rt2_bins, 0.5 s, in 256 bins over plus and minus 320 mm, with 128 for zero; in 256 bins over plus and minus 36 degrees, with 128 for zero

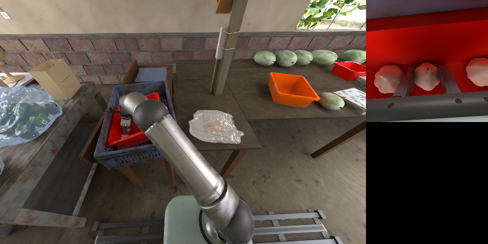R 518 494 41, -6 33 -94, 98 18 0, 42. Base. Camera 12 147 652, 67 -3 -74, -4 -100 0

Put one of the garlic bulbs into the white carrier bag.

0 131 110 165 134 128 125 179 128 128 128
